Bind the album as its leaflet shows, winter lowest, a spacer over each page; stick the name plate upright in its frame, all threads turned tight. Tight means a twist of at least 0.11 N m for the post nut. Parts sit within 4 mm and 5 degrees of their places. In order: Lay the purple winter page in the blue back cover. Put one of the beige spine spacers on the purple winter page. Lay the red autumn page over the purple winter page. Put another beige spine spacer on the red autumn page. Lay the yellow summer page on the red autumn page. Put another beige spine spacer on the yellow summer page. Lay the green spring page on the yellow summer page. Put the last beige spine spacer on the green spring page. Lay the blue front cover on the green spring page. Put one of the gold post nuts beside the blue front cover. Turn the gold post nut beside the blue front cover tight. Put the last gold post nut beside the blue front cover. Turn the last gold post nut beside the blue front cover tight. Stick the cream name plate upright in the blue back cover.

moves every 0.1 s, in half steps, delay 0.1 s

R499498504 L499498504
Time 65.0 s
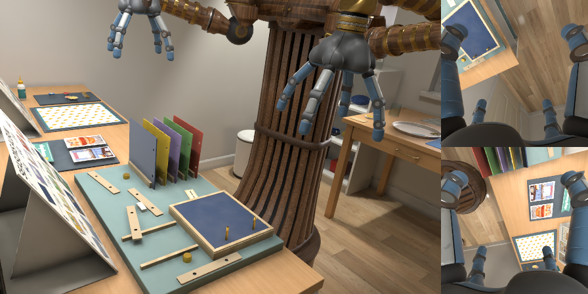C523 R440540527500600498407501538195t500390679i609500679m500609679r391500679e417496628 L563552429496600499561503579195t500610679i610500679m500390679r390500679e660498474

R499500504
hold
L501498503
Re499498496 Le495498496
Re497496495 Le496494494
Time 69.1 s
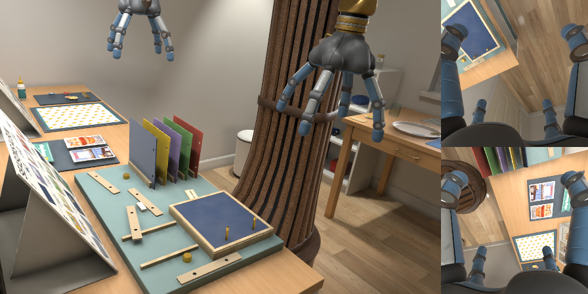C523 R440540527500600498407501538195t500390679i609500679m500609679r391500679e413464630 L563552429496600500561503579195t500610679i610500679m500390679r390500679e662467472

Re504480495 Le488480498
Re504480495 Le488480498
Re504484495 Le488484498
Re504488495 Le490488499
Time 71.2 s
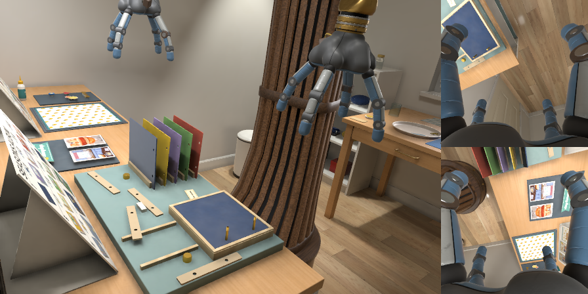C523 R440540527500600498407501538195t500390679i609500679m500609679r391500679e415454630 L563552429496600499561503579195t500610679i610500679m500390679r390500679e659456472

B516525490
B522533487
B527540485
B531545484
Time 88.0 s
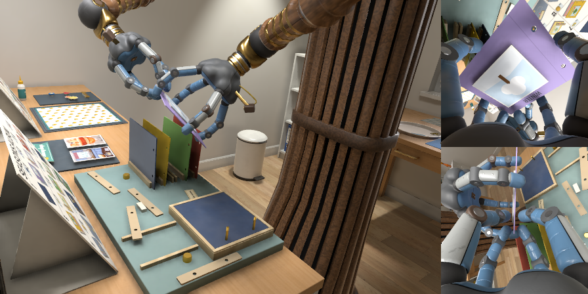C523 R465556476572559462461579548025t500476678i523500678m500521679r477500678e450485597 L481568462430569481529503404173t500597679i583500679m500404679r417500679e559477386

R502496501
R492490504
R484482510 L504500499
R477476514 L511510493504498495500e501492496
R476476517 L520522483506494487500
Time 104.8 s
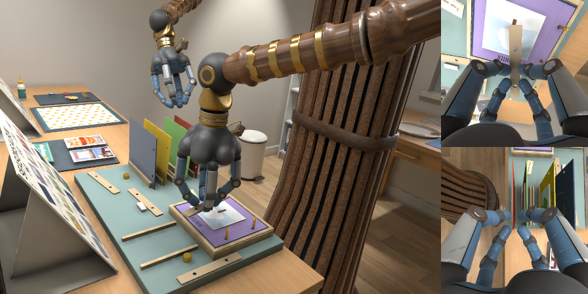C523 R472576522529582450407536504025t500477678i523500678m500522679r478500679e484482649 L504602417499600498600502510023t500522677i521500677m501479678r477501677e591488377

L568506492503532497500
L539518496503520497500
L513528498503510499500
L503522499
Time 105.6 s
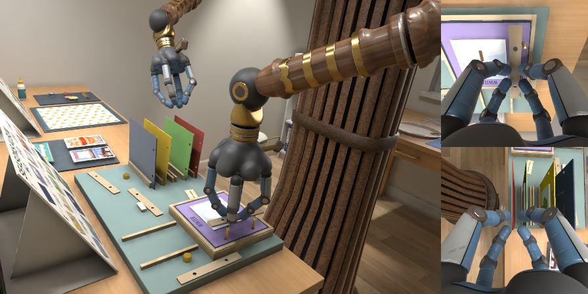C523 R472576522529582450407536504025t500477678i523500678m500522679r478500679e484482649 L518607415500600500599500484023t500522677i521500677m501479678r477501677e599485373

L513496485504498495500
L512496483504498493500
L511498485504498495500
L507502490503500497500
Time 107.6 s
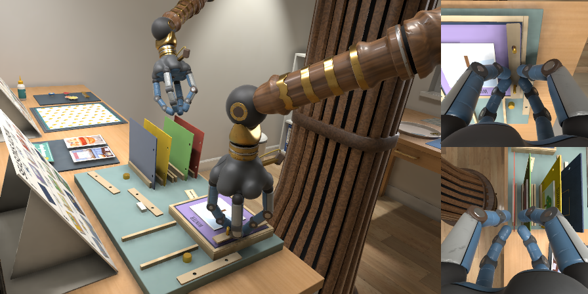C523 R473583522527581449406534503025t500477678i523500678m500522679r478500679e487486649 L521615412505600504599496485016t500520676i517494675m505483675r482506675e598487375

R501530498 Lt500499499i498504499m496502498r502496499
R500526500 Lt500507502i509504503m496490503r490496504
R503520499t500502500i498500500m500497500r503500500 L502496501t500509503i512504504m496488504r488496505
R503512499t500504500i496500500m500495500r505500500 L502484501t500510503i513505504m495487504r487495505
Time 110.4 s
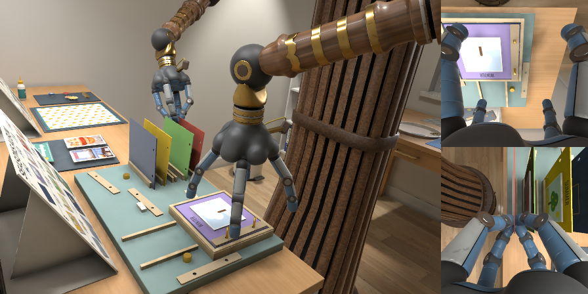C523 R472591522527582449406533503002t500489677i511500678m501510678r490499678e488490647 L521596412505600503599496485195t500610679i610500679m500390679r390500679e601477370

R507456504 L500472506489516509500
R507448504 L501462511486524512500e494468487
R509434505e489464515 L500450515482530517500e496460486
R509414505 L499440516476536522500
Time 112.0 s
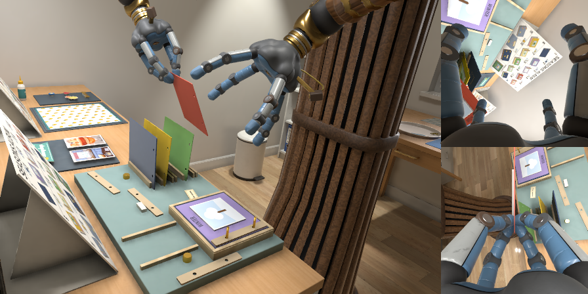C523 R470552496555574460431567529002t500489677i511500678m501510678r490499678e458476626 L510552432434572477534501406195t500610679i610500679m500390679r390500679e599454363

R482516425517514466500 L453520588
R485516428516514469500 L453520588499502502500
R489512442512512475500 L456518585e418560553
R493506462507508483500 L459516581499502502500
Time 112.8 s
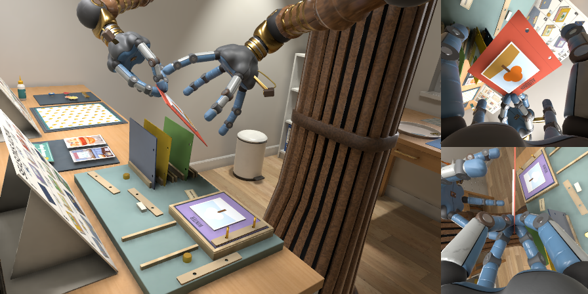C523 R465556476572559464460578548002t500489677i511500678m501510678r490499678e449485596 L491559465432570477531500405195t500610679i610500679m500390679r390500679e566481384

hold
hold
L501500498m500501500r501500500
L490510497499502502500t500498500i499500500
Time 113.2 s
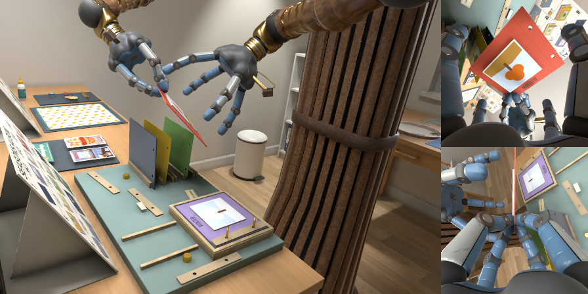C523 R465556476571559463460578548002t500489677i511500678m500510678r490499678e450485597 L491559465432570478531500405195t500610679i610500679m500390679r390500679e566482384

R502498501 L479518493t500496501i494500502m500506502r506500502
L476522490499502502500t500498500i498500500m500502500r502500500
L478520491499502502500i499500500
L483518493t500497501i495500501m500505501r505500501
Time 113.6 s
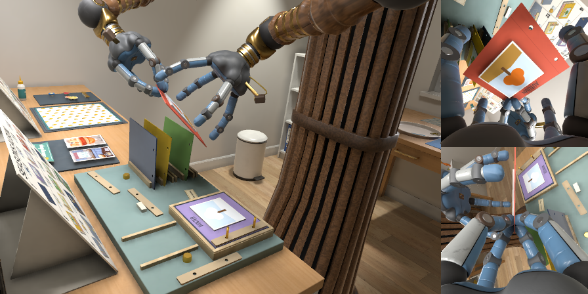C523 R465556476571559463460578548002t500489677i511500678m500510678r490499678e450485597 L486563463431569478530500405193t500607680i606500680m500394680r394500680e565482385

L486514491t500498499i499500499m500501499r501500499
L489512494t500498501i497500501m500503501r503500501e494496500
L491512495t500501499i502500499m500498499r498500499e493496502
L494506498t500499500i498500500m500501500r502500500
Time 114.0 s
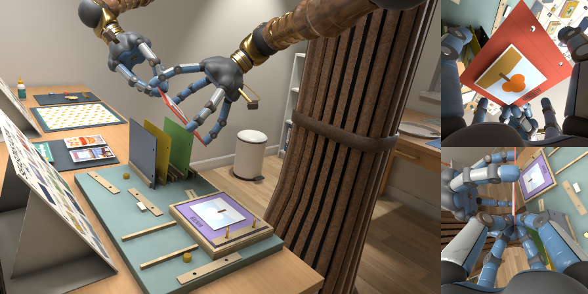C523 R465556476571559463460578548002t500489677i511500678m500510678r490499678e450485597 L482567462430569478529500404189t500605680i604500680m500396680r396500680e564482385

Lt500495501i493500502m500507502r507500502
R504498499501500498500 Lt500499500i501500500m500499500r499500500
Lt500499500i501500499m500499499r499500499
Lt500498499i501500498m500499498r499500498
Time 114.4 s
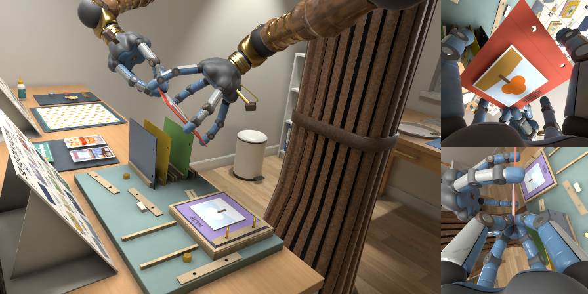C523 R465556476572559463461578548002t500489677i511500678m500510678r490499678e450485597 L482567462431569478529500404184t500602680i602500681m500398681r398500681e564482386

Lt500497499
Lt500496499i497500499m500503499r503500499
Lt500496500i496500500m500504500r504500500
Lt500497500i496500500m500504500r504500500
Lt500498500i495500500m500504500r504500500
Ri468501475m497469477r533504475 Lt500503500m500504500r504500500
Li496500500m500499500r504500500
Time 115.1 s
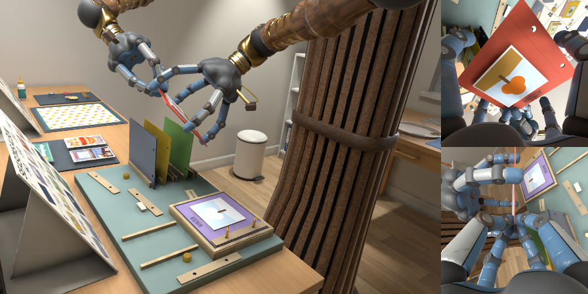C523 R465556476572559463461578548002t500489677i511500678m500510678r490499678e450485597 L482567462431569478529500404175t500597679i597500679m500402679r403500679e564482386

Li496500500r504500500
Li495500500r504500500
Li495500500r505500500
Li495500500r505500500
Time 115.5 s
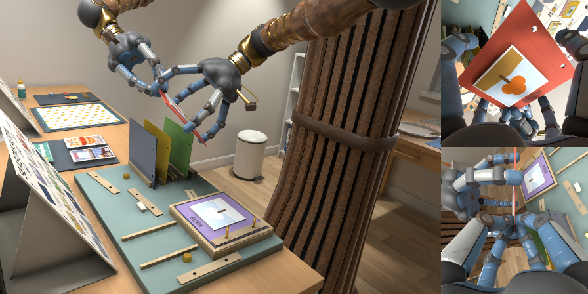C523 R465556476572559463461578548002t500489677i511500678m500510678r490500678e450485597 L482567462431569478529500404180t500601679i590500679m500401679r409500679e564482386

Li495500500r505500500
Li495500500r505500500
Li495500500r505500500
Li495500500r505500500
Li495500500r505500500
Lt500494500i498500500m500502500r502500500
Lt500490501i493500501m500508502r507500501
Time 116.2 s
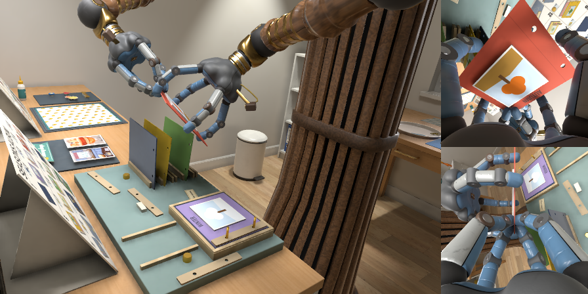C523 R465556476572559463461578548002t500489677i511500678m500510678r490500678e450485597 L482567462431569478529500404179t500600679i583500679m500401679r416500679e564482386

Lt500491501i492500501m500509502r509500501
Li491500501
Li492500500
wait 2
Rt500511494i483500489m498483490r518502489
Rt500499500i499500500m500499500r501500500
Ri501500500m500501500r499500500
Rt500499499i501500499m500501499r499500499
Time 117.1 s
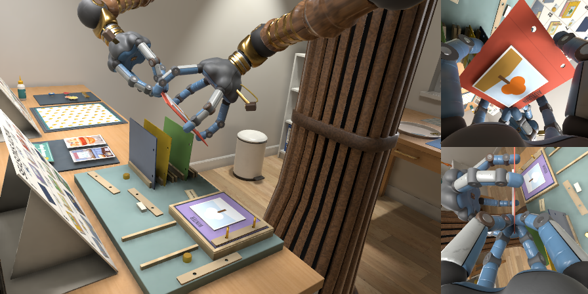C523 R465556476572559463461578548005t500487678i512500679m501512679r489499679e450485597 L482567462431569478530500404173t500596679i582500679m500403680r417500679e564482386

Rt500499499i501500499m499502499r498501499
Rt500498499i502500499m499502499r498501499
Rt500491500i508500500m499510500r490501500
Rt500489501i509499500m499511500r488501500
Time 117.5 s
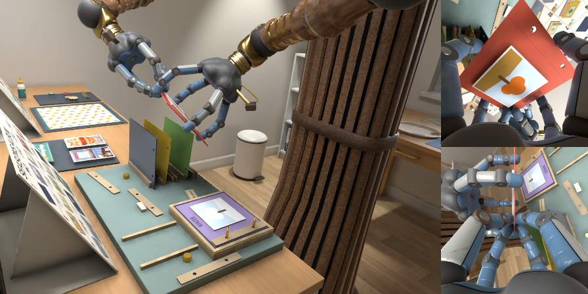C523 R465556476572559463461578548010t500485677i514501678m500514678r486499678e450485597 L482567462431569478529500404173t500596679i582500679m500403680r417500679e564482386

Rt500493502i507499501m500508501r491501501
Rt500499501m500503501r497500501
hold
Rm500499500
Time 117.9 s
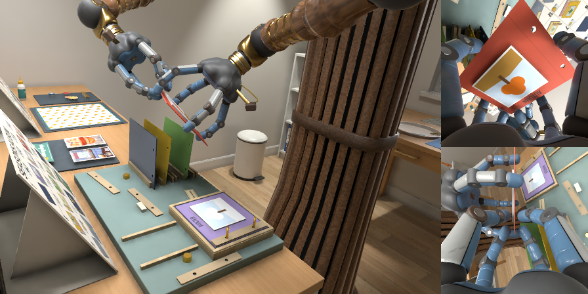C523 R465556476572559463461578548026t500477679i522500679m500523679r477500679e450485597 L482567462431569478529500404173t500596679i582500679m500403680r417500679e564482386

R497494503
R489488507
R479480512 L508504494503498499500
R474474515e489480501 L517516487505496491500
R475482511501498504500t500495500i506500500m500505500r495500500 L526530477510494482500
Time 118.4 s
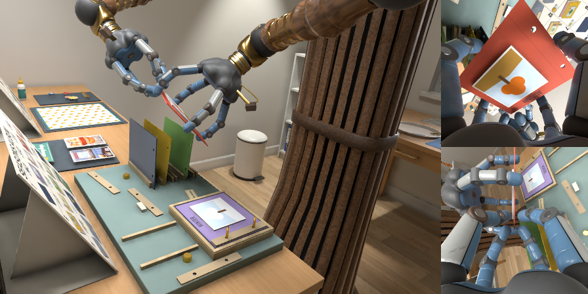C523 R462554478572559463461578548025t500478679i522500679m500523679r477500679e449484598 L482568461431569478530500405173t500596679i582500679m500403680r417500679e564482385

R483502501501494509500 L536544467512490475500
R486522491501488515500 L545554458516486469500
R481536488502484521500t500498500 L548560455517486466500e528486478
R473546485503480530500 L549564451518486464500e523482480
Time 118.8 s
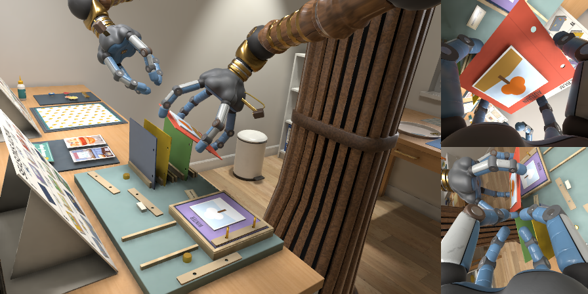C523 R456554479570564467454575547034t500473679i527500679m500527679r473500679e447480595 L490578455446582480537503407173t500596679i582500679m500403680r417500679e570482382

R466556483505476537500 L551564453520484462500e520482483
R464562482504472539500 L551564453520484462500e515484486
R464564482504472541500 L551564453518484464500
R464564482506472542500 L548562455517486466500
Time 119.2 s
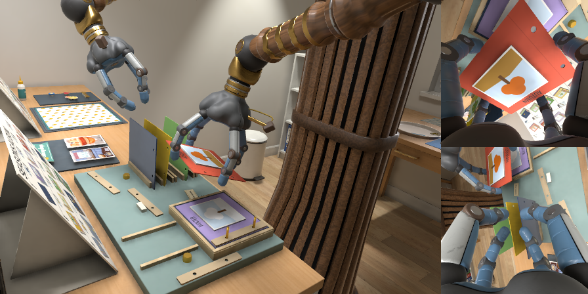C523 R450565476559578478432562539036t500472679i528500679m500527679r473500679e442476583 L499591446469594487548504412173t500596679i582500679m500403680r417500679e576479378

R463562484506472542500e488480431 L543556459517488468500
R463564484505472544500e492482434 L533548469514490475500
R463566484503472543500e495488436 L521540481509494486500
R465564485504472541500 L511528491502498492500
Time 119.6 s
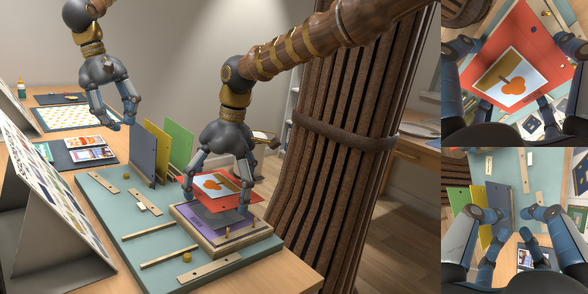C523 R439582472533594493408534521036t500472679i528500679m500527679r473500679e440473570 L510606436495600499558502419173t500596679i582500679m500403680r417500679e578479377

R467558485504474539500
R475554488502478534500
R480548491502484526500 L501498503
R487542496501490517500e510514463
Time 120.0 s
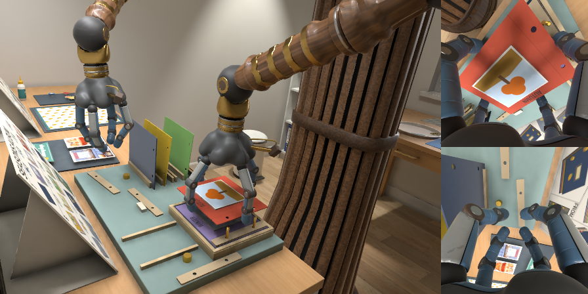C523 R430596469507600500400507503036t500472679i528500679m500527679r473500679e440473558 L512610435499600500559501419173t500596679i582500679m500403680r417500679e577480378

R496538499501494511500
R500526500
R503512503
hold
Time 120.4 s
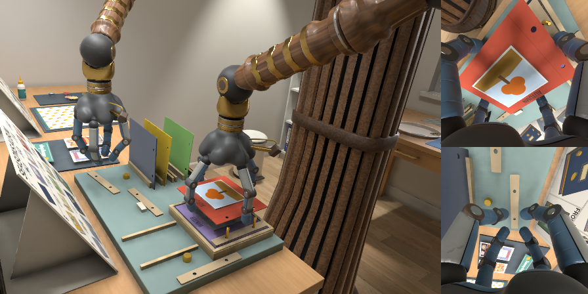C523 R428605468499600502400499497036t500472679i528500679m500527679r473500679e442475553 L512610435499600500559500419173t500596679i582500679m500403680r417500679e577480378

hold
hold
hold
L504500487
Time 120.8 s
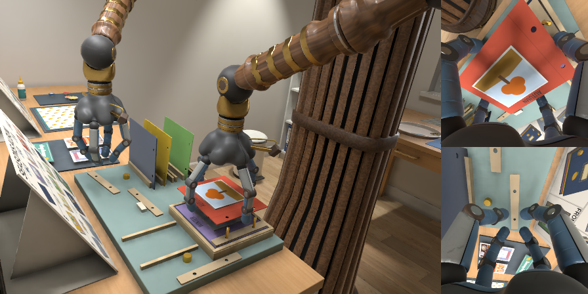C523 R428605468499600501400499497036t500472679i528500679m500527679r473500679e442476553 L512610435499600500559500419173t500596679i582500679m500403680r417500679e577480378

L504500474
L505500472
L505502477
L504504487
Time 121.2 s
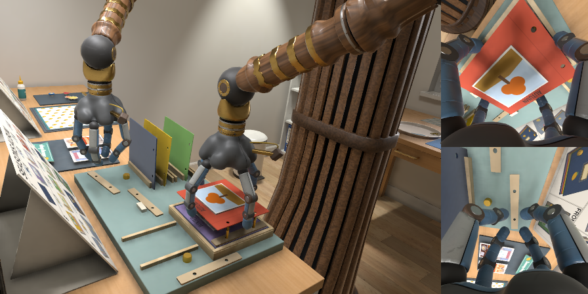C523 R428605468499600501400499497036t500472679i528500679m500527679r473500679e442476553 L512610431499600500559500419173t500596679i582500679m500403680r417500679e579479377

L501504496
L501508503
L501510503
L502510501
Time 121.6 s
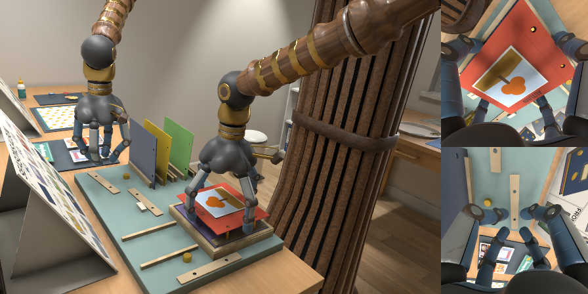C523 R428605468499600501400499497036t500472679i528500679m500527679r473500679e442476553 L512612429499600500559500419173t500596679i582500679m500403680r417500679e580480377

L502508501
L501510503
L501510503
hold
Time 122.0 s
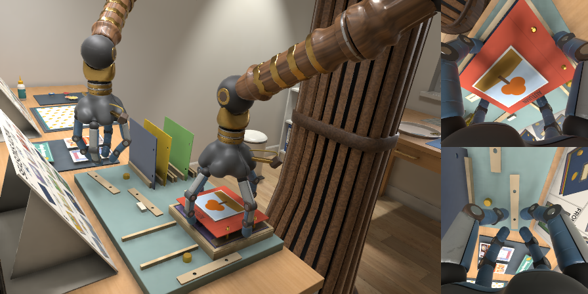C523 R428605468499600501400499497036t500472679i528500679m500527679r473500679e442476553 L512614429499600500559500419173t500596679i582500679m500403680r417500679e579482378

Lt500493501i494501500m500506501r507499500
hold
hold
L504496501503500503500
L504492501506500506500
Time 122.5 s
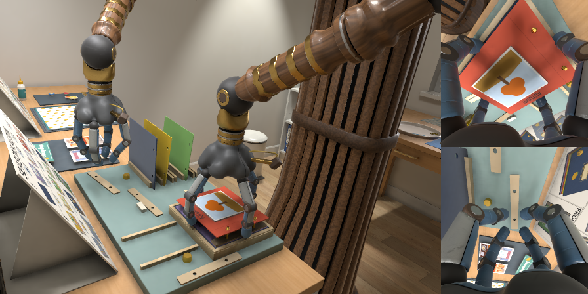C523 R428605468499600501400499497036t500472679i528500679m500527679r473500679e442476553 L512615429499600500559500419173t500595679i581500679m500403679r418499679e579482378

hold
hold
L502500501
L502504501
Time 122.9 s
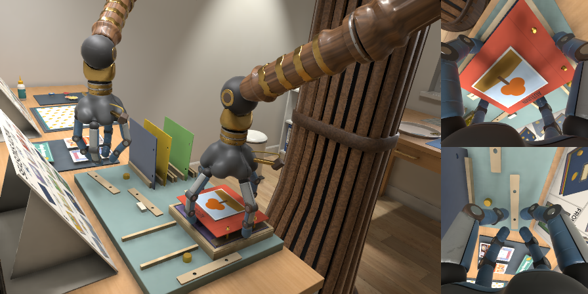C523 R428605468499600501400499497036t500472679i528500679m500527679r473500679e442476553 L512614429496600502559504419173t500595679i581500679m500402679r418499679e582482377

L501506503e491500503
R502498501 L501504503
Li493500500m499508501r506501500
L502500501
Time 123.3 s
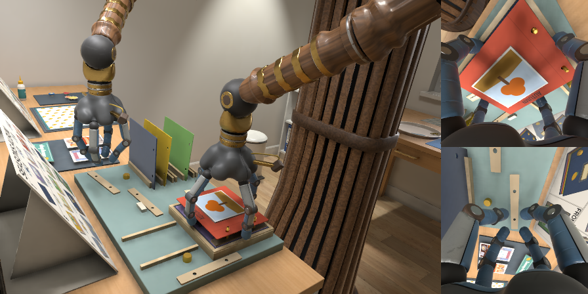C523 R428605468499600501400499497036t500472679i528500679m500527679r473500679e442476553 L512615429496600502559504419173t500595679i581500679m500403679r418499679e581482377

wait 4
L501498503
hold
hold
hold
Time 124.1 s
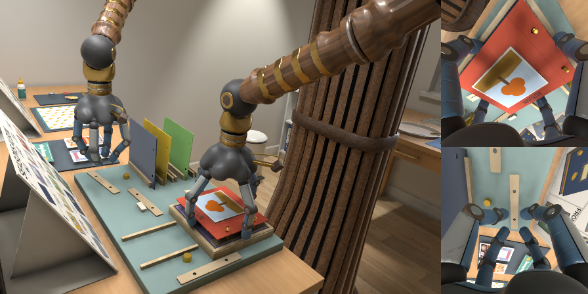C523 R428605468499600501400499497036t500472679i528500679m500527679r473500679e442476553 L512616429496600502559504419173t500595679i581500679m499403679r417499679e581482377

hold
R501518503498500499500 Lt500497500i497500500m500504501r503500500
R499538502 Lt500499500i500500501m500500501r500500501
R501550503498500499500 L499496502t500501500i501500500m500499500r499500500
R499550502498500499500e520534477 Lt500502500i502500500m500499500r499500500
